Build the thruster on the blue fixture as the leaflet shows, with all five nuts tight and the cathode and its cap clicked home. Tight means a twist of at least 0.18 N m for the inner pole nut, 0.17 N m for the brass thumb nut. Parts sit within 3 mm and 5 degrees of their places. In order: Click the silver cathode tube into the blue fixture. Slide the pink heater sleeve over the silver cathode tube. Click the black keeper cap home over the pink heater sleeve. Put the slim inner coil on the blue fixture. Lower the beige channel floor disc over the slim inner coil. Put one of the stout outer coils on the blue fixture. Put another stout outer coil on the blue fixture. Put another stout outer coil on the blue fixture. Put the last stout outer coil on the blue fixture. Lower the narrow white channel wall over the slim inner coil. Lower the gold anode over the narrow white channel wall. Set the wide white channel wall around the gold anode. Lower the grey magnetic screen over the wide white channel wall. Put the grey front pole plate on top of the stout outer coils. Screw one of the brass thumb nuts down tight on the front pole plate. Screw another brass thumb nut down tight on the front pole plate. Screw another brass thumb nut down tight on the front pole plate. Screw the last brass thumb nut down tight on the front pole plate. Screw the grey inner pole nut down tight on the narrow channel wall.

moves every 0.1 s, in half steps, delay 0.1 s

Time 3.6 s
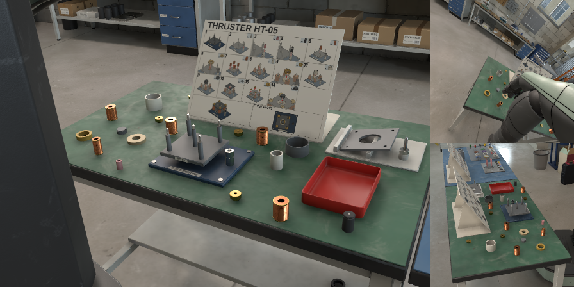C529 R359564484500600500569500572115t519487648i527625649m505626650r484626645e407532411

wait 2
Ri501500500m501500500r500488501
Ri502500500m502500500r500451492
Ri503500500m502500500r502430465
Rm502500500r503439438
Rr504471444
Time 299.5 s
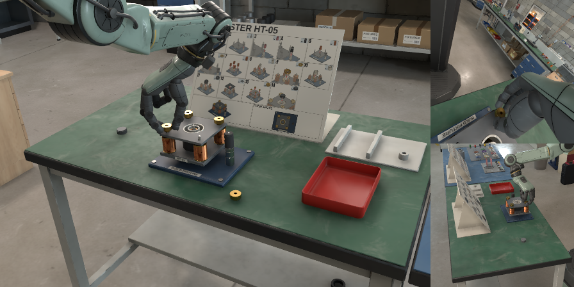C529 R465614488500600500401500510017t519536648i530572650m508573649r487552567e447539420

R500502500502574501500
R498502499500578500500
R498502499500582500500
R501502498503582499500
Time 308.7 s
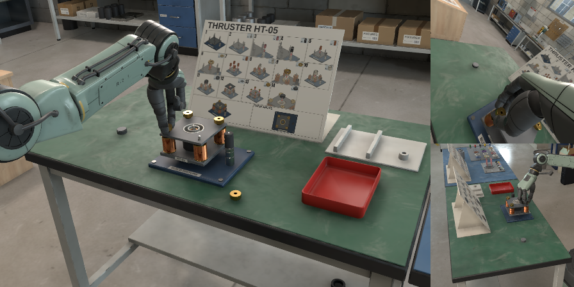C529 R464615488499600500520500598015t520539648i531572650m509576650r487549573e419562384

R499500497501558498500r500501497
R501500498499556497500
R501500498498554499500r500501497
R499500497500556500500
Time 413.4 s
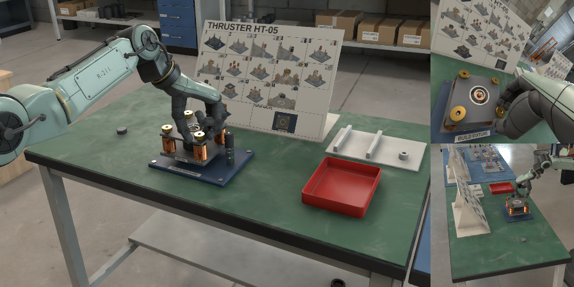C529 R484615476500600499583500555029t519532649i531580650m508580650r487548580e418563382

R501500498502444501500
R501500498500444500500
R500500500501442498500
R500502500501442498500
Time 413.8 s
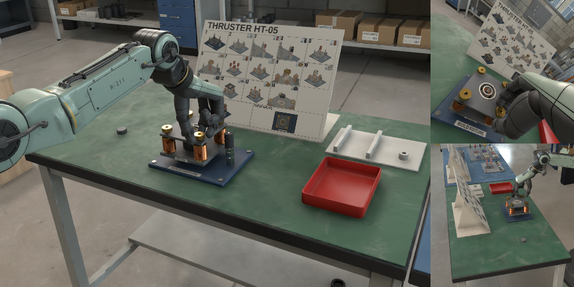C529 R484615476500600500553500585029t519532649i531580650m508580650r487548580e420563381

R503500499500442500500
R504500498500442500500
R503502499500440500500i499500500
R503502499500436500500i499500499
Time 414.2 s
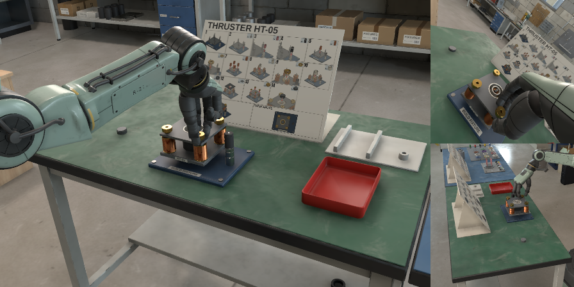C529 R485615476500600500512500599029t519532649i531580650m508580650r487548580e426561384

R503502499500430500500
R503502499500426500500
R502500501500424500500
R503500502500420500500m500501500
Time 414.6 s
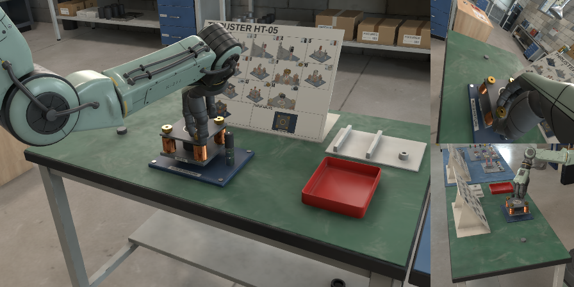C529 R485616476500600500458500591029t519532649i530580649m508580650r487548580e438556393

R503500502498416499500
R503500502498418499500i501500501
R502500501499424502500
R502500501499436502500
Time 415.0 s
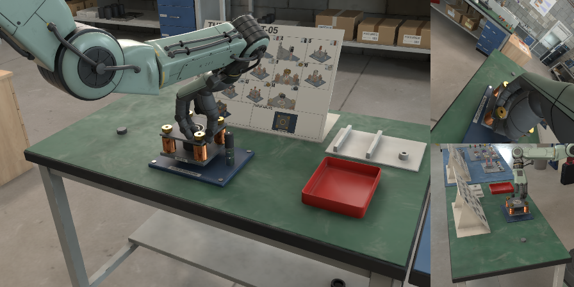C529 R485615476500600501413500550029t519532649i531580650m508580650r487548580e453544407

R500500500498464499500
hold
hold
Ri500501500
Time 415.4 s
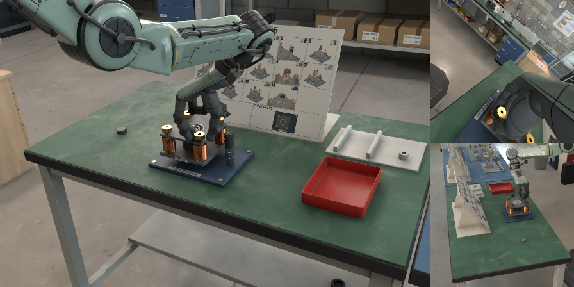C529 R485615476500600500406500535029t519532649i531580650m508580650r487548580e456540412

Rt500502500i500497500m500498500
R502502501500502500500t500505500i500494500m500495500
R501502503500510500500
R500502500500538500500t500505500i500493500m500495500
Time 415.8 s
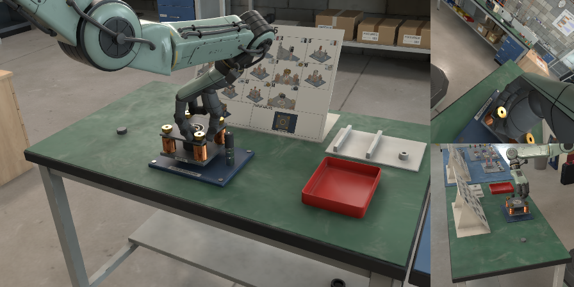C529 R485615476500600500408500538022t520536649i531576650m508577650r487548580e455540411

R501502498501562498500t500504500i500495500m500501500
R501502498501574498500t500504500i499499500m500501500
R501502498501582498500t500501500i499497499m500498499
R502502501501584498500t502515495i498490497m500489496r500500498
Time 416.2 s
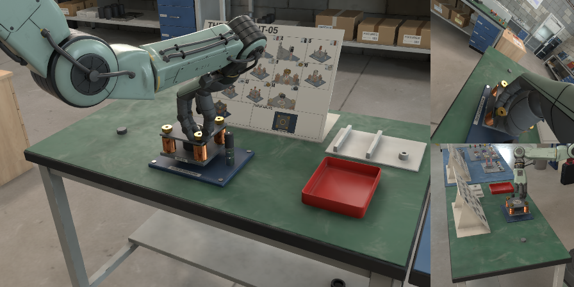C529 R485615475500600499440501580018t519539649i531574651m508578650r487548580e444552398

R501502503503582499500t503528489i497482494m499482493r500500496
R502502501503578499500t504534484i496480492m499480491
R503500499501574498500t504533486i496483493m499483493r500500496
R503500499501570498500t503532487r500500497
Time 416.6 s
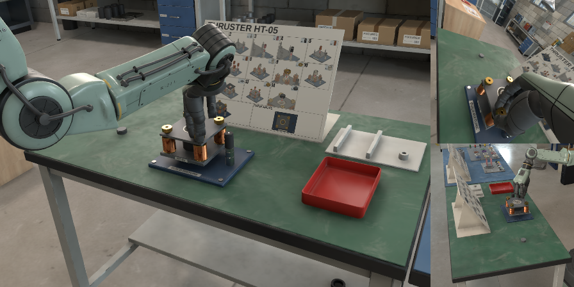C529 R484615476499600499494501600013t520541648i531571650m508576650r487548575e430560387

R504500500501566498500t503530487r500500497
R504500500501562498500t503529489i497483494r500501497
R503500499499558497500t502527489i498484494m499485494r500501497
R504500498499556497500t502525490i498485494m500486494r500501497
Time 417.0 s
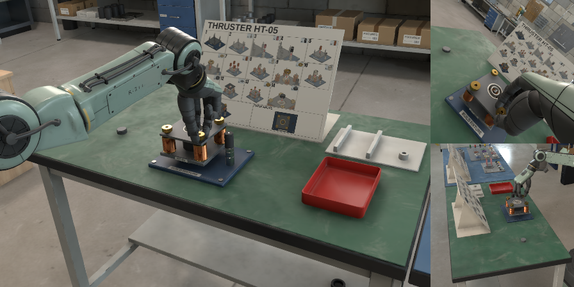C529 R484615476499600500540501592014t520541648i531571650m508576650r487549571e421562381

R505500499501554498500t502523491i497486495m500487494r500501497
R505500499501554498500t501522492i496487496m500487495
R504500498499556497500i496488496r500501498
R504500498498556499500t501524491r500502499
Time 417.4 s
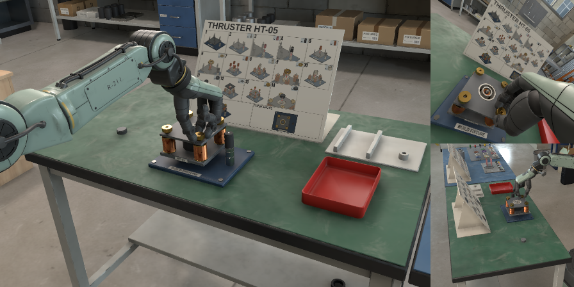C529 R484615476500600500574500568014t520540648i531571650m508575650r487550568e418563381

R504500498498554499500
R504500498498554499500t501523492m499488495
R504500498500556500500
R504500498500556500500
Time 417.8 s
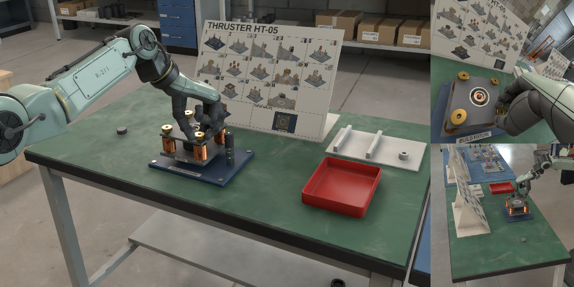C529 R484615477500600501595500532014t519540648i531571650m508575650r487552568e418562386

R503500495498554499500
R503500495497554501500t503523492i498488496
R503500495497556501500t503522492
R500500496498556499500i498489496
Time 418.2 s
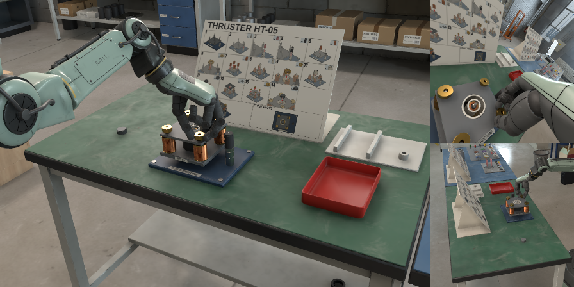C529 R484615477500600501600500492014t517539648i531570650m508576650r487552568e420559396

R500500496498556499500
R501500494499556502500
R501500494499556502500t507522493i497491497
R501500494497556501500t509523492m500486494
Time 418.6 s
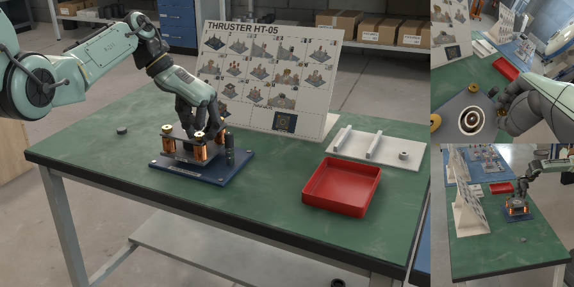C529 R485615478500600501588500453013t514540648i531568649m508577650r487552568e424554408

R500500493497556501500
R499500490499556502500t510521493i498494497
R498500492499556502500
R496500491499558502500t512522493i498495498m497483494
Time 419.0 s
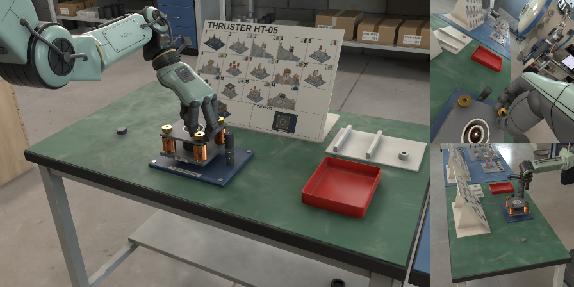C529 R486615478501600501562500422013t517540648i530566648m510579651r487552568e430546420

R494500490498558503500t508524491i499495498m497481492
R492502491498556503500t502525490i499492497m497481492
R491500492501556503500t498522491m498481492
R487500495501554503500t495519493m498480492
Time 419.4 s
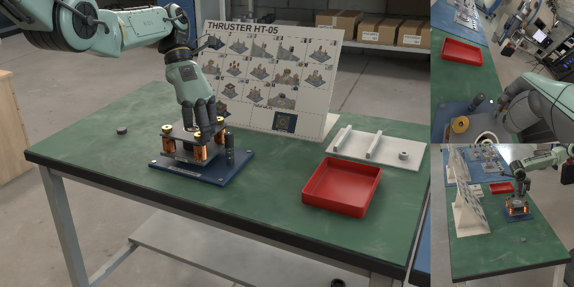C529 R487615477502600500526500403005t526546647i530561647m510580652r487552568e438534431

R487502495500546504500t497520492m498480492
R488502497500526504500t497519493i499497499
Rt497517494i499498500m497481493
Rt497514495i499499500m497483494
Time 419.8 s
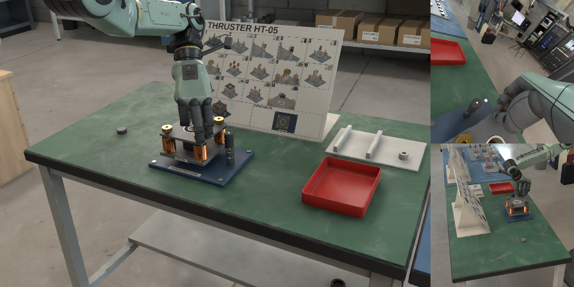C529 R487615477501600500505499400006t526546647i530561647m510580652r487552568e444526437

R485500498501502503500t496511496i499500500m498484494
Rt495509497i500501500m499486495
Rt494507497i500501500m500488495
Rt496505498m500492497
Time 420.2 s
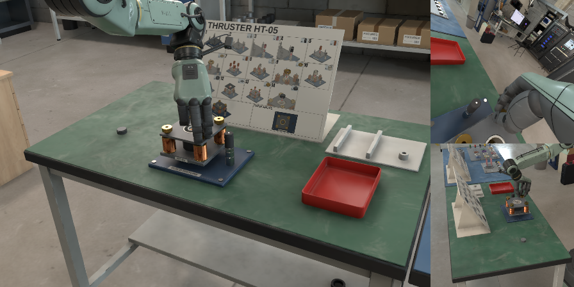C529 R487615477501600500505500400007t526544647i530562648m508580652r487552568e444526437

Rt499501499m500498499
R487502499502498501500t500501500m500501500
Rt501500500
R488502497499492502500t500499500i500501500m500501500
R489502496499472502500i500501500m500501500
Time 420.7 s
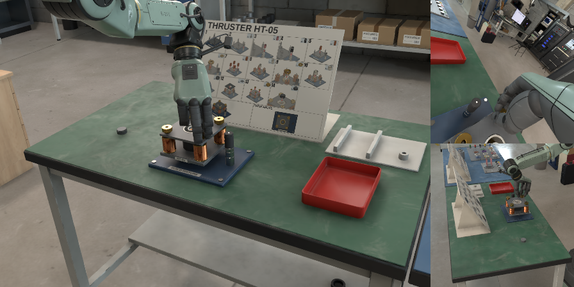C529 R487615477501600500506500400009t527544647i530563648m508581652r487552568e443527436

R488502497500456500500t499496500i500504500m500504500
R489502496500450500500t496490501i501514501m500505499r500498504
R489502496500440500500t493487501i501518501m500502498r500499506
R492502498500432500500t492489501i500518501m500498498r500499506
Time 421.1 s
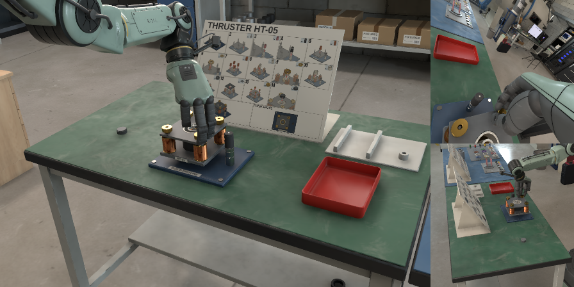C529 R486615477500600500539500408022t525537648i531572648m508585652r487551570e434541425

R497502498501426498500t495496500i499508501m500496498r500499507
R498502499501420498500t498501500i499500501m500497499
R501500498499438497500t500502500i500496501m500498500r500498505
R499500497499472497500
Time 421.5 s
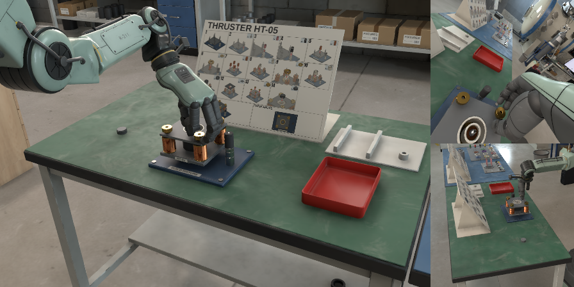C529 R485615477499600500582500442032t520531648i530583650m508581650r487549578e425552410

hold
hold
R499500502
hold
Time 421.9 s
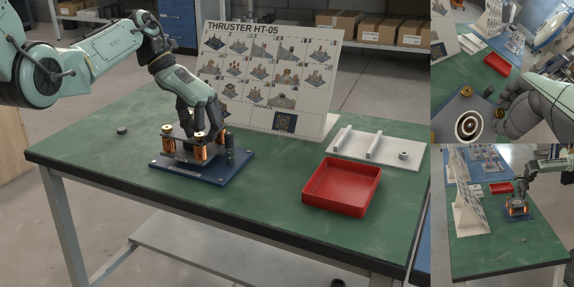C529 R485615477500600500585500448030t519532648i531581650m508581650r487548580e425553409

hold
R497500501
R496500502
hold
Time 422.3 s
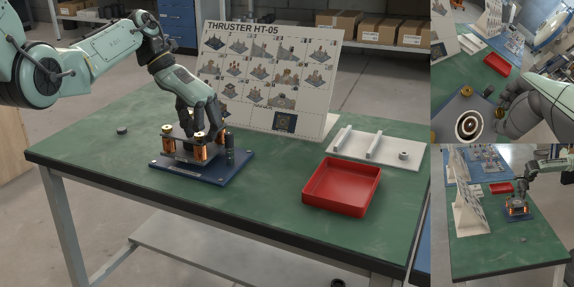C529 R484615477500600500585500448030t519532648i531581650m508581650r487548580e424553409

hold
Rt500499501i500499500m500499500
Rt500502501i500495500m500496500
R500500500500502500500t500506500i500494500m500494500
R500502500i500494500m500494500
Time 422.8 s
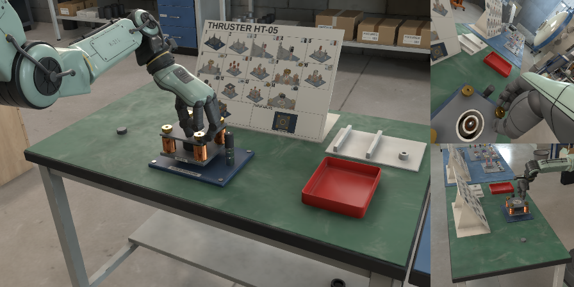C529 R484615477500600500585500447025t519533649i531577650m508577650r487548580e425553410

R500502500500506500500t500507500i500499500m500494500
R500502500500522500500t500505500m500500499
R500502500500538500500t500502500i500497499m500498499
R502502501500546500500t502512496i499490498m499492497r500500498
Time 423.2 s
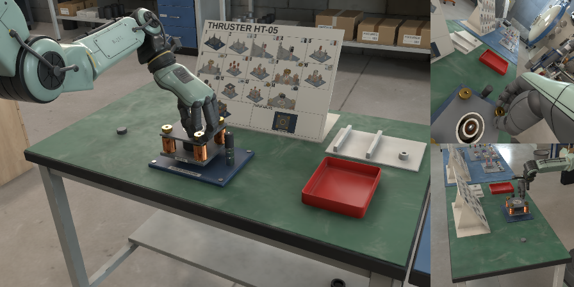C529 R484615477500600500575500434019t518538649i531576650m508575650r487548580e427550414

R502502501499550502500t504523492i498485496m499487495r500500496
R502502501499550502500t506531487i497483494m499484493
R503500499500552500500t507529488r500500496
R503500499500552500500t509527490i497486495m499486494r500500497
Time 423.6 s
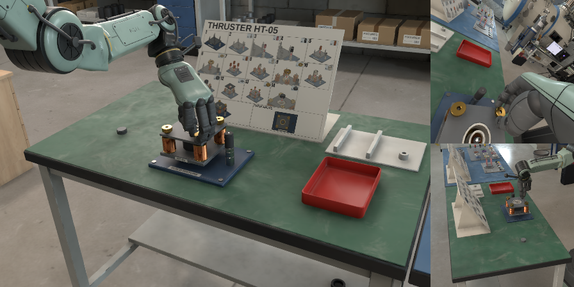C529 R485615477501600500545500411013t514540648i532572650m508573650r487548575e433542425

R503500499499550502500t511527490m499487494r500500497
R500500500499550502500t513526490r500501497
R501500498499548502500t514523492i497490496m500488495r500501497
R503500499501530503500t515520493m500490496r500501497
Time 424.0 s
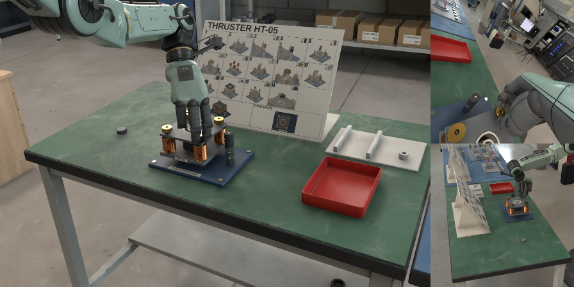C529 R485616477501600500509499400011t511541647i532571650m508572649r487549571e442529435

R501498498502512501500t517521493r500501497
R501498498i496489496
Rt518524492m499488495r500501498
Rt513519494i497491497m500492496
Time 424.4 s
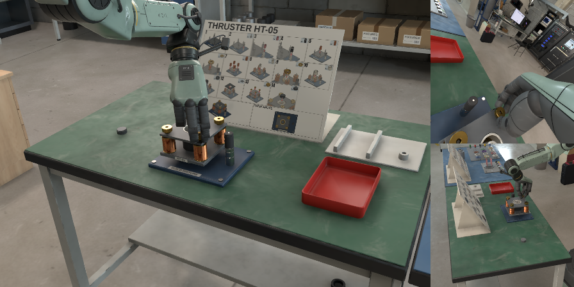C529 R485615477500600500505500400013t512540647i531572650m508572649r487550568e443528436

R503500499500500500500t504506499i500496499m500497499r500500501
R503500499500498500500t500499500i501500500m501500500
Rm500501500
R502500501500498500500t501500500i500501500m500501500
R502500501500496500500t501500500i500501500m500501500
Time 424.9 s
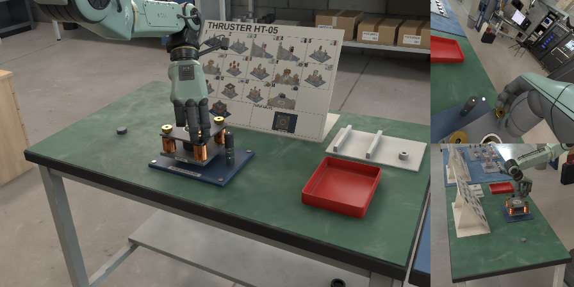C529 R485615477500600500506500400016t511538647i532573650m508573650r487550569e442528436

R501496503500496500500t501498500i500503500m500503500
R497474505500494500500t504493500i499508500m500508500r500499503
R489452515500486500500t507489501i499511500m500512500r500499506
R469456547500464500500t506488501i499512500m500514500r500499507
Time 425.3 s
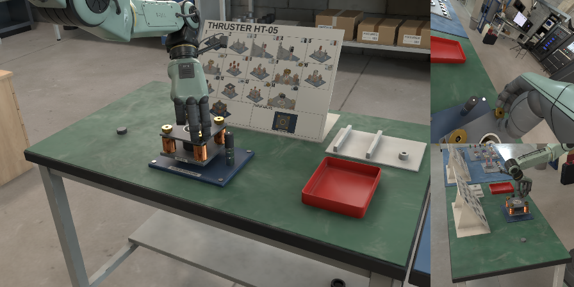C529 R485611478500600500511500401025t513534648i532578650m508579650r487549571e440532433

R448472579500442500500t504489501i499511500m500511500r500499506
R438488591500426500500m500506500r500499504
R438498591500414500500m500502500r500500503
R439504582501412498500t501499500
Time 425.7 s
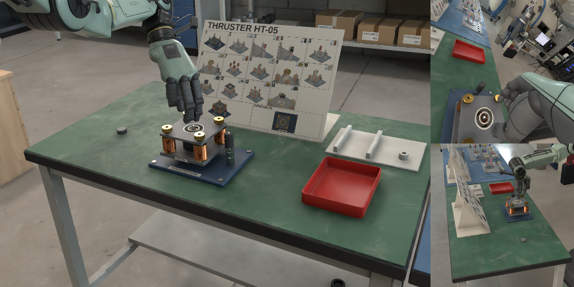C529 R474606494500600500554500416050t519522649i531591650m508592650r487548578e427532437

R439506574501412498500
R439512566501410498500
R438518564502410501500
R435524557502412501500
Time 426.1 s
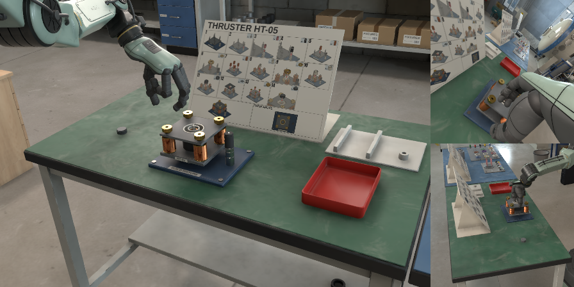C529 R461608510500600499595500469051t519521649i531592650m508592650r487549579e417540431

R432526553503412499500
R428530549503410499500
R425534547503410502500
R419542548503414502500
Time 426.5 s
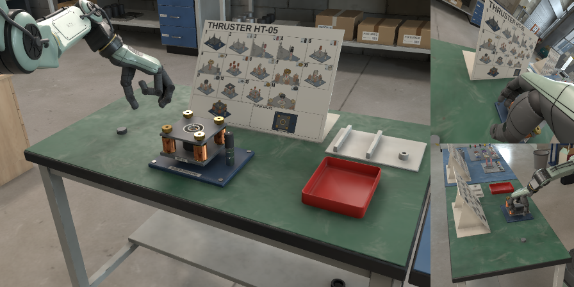C529 R446614522501600498593500536051t519521649i531592650m508592650r487549579e412547422

R418546547503418502500
R425550542503430502500
R441550535503448502500
R463548520503468502500
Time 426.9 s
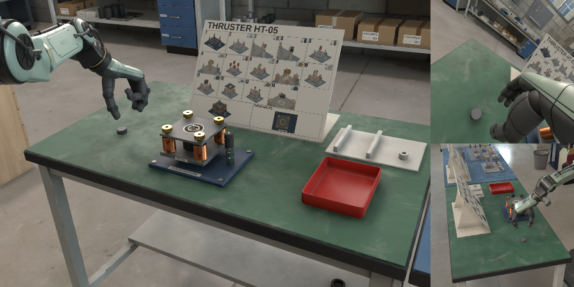C529 R429624532501600499559501580051t519521649i531592650m508592650r487549579e410547423

R484542507503484502500
R496526502
R500508500
hold
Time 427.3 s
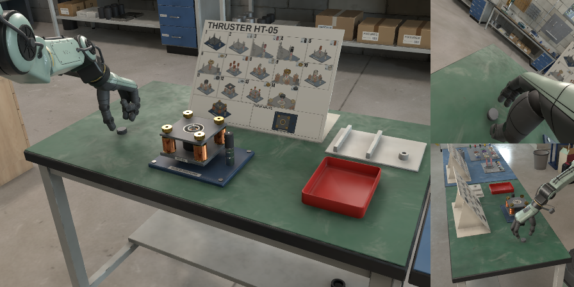C529 R426632535500600500550500587051t519521649i531592650m508592650r487549579e410545425

hold
R499512502t500502500i500499500m500498500
R497522505t500505500i500495500m500495500
R496524507t500509500i500492500m500492500
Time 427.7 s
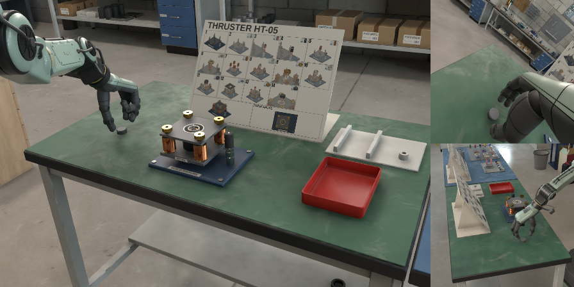C529 R425633535500600500550500587050t519522649i531591650m508591650r487549579e410544427

R497522505t500511500i500489500m500490500
R497518501t500511500i500489500m500489500
R498512499500500500500t500510500i500489500m500489500
Rt500500499i500499500m500499500
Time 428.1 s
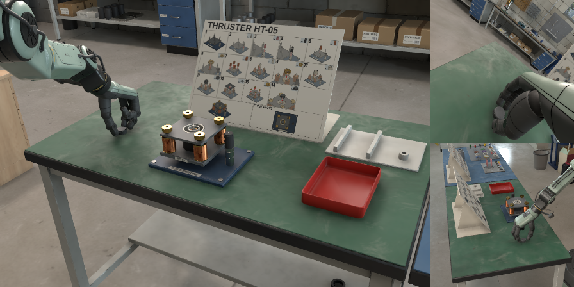C529 R425638536500600500550500587025t520534649i531578650m508578650r487549579e410541431

Rt501504498i500499499m500499499r500500499
Rt501507498i499498499m500498498r500500496
R500504500t501508498i499496499m500496498
Rr500500496
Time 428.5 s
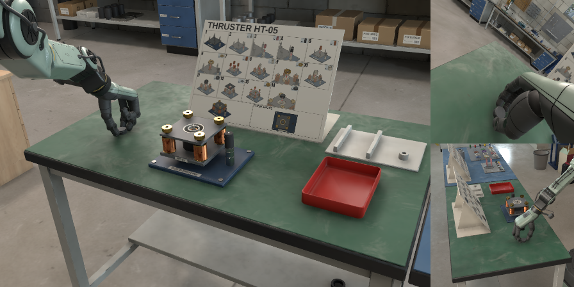C529 R425638536500600500550500587022t520536648i531577650m508577649r487549577e410540431

Rt501508498i500496499m500496499r500500497
Rr500500497
R501500498r500500497
R500482500500494500500i499496499r500501497
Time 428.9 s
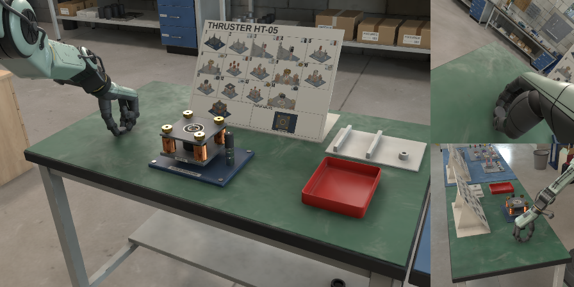C529 R425638536500600500550500587021t520536648i531577650m508576649r487549573e410541431

R498460499500488500500
R498462499500490500500t500508499r500501497
hold
R503498499
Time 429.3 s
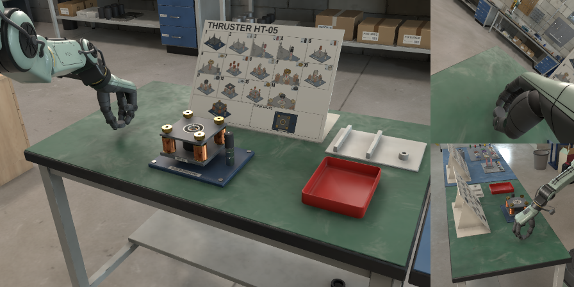C529 R424632535500600500545500589021t520536648i531577650m508576649r487550570e411545426

R502500501r500501498
hold
R498498499500498500500
R498498499 B505500499
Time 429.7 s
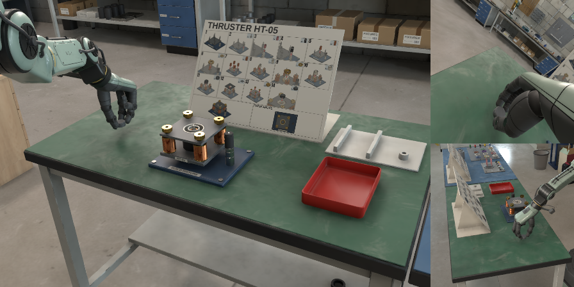C529 R425632536500600500544500590021t520536648i531577650m508576649r487551567e411545426

B516500499
B525500500
B525500501
B516500501
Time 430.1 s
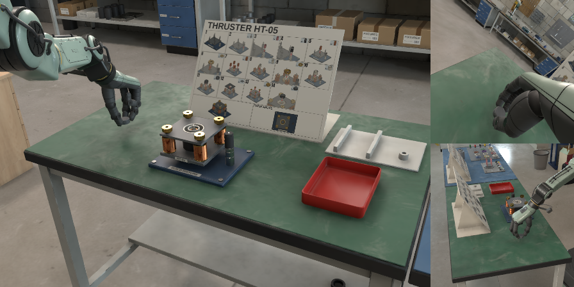C529 R430632541500600500544500590021t520536648i531577650m508576649r487551567e417545432

hold
hold
hold
hold
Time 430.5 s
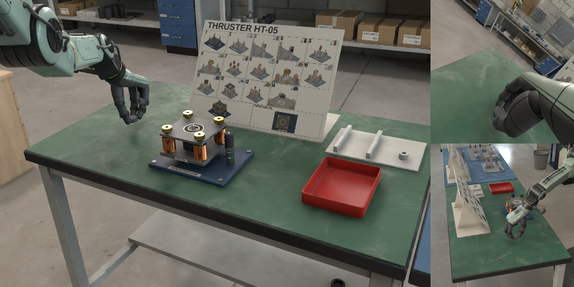C529 R431632542500600500544500590021t520536648i531577650m508576649r487551567e418545433

hold
hold
hold
hold
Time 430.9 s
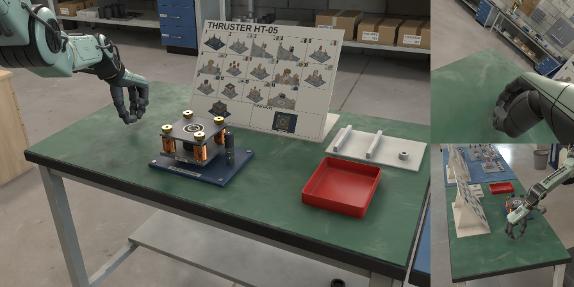C529 R432632543500600500544500590021t520536648i531577650m508576649r487551567e418545433

hold
R516490484500486500500
R533480471500474500500
R537476464500468500500
